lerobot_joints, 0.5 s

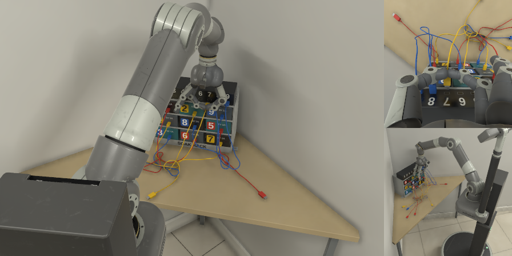R joints 25 45 18 74 -37 79 -110, 684 -154 241, -7 1 -100, 14 99 0, 0, tips 0 -11 159, 30 101 173, 0 7 162, -30 101 173. Torso joints 813. Base. Camera -419 -239 955, 80 10 -59, 12 -99 -1
{"j1.pos": 24.9, "j2.pos": 45.5, "j3.pos": 18.4, "j4.pos": 74.1, "j5.pos": -36.8, "j6.pos": 79.1, "j7.pos": -109.7, "grip.pos": 0, "thumb_x.pos": 0.0, "thumb_y.pos": -11.0, "thumb_z.pos": 159.0, "index_x.pos": 30.3, "index_y.pos": 100.5, "index_z.pos": 173.4, "middle_x.pos": 0.0, "middle_y.pos": 7.4, "middle_z.pos": 161.5, "ring_x.pos": -30.3, "ring_y.pos": 100.6, "ring_z.pos": 173.4, "t1.pos": 812.8, "forward.pos": 0.0, "left.pos": 0.0, "turn_left.pos": 0.0}

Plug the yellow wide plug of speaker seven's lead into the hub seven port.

{"j1.pos": 24.9, "j2.pos": 45.4, "j3.pos": 18.4, "j4.pos": 74.3, "j5.pos": -36.7, "j6.pos": 78.6, "j7.pos": -109.2, "grip.pos": 0, "thumb_x.pos": 0.0, "thumb_y.pos": 1.0, "thumb_z.pos": 151.0, "index_x.pos": 30.3, "index_y.pos": 93.5, "index_z.pos": 176.4, "middle_x.pos": 0.0, "middle_y.pos": -12.6, "middle_z.pos": 148.5, "ring_x.pos": -30.3, "ring_y.pos": 93.6, "ring_z.pos": 176.4, "t1.pos": 812.8, "forward.pos": 0.1, "left.pos": 0.0, "turn_left.pos": 0.0}
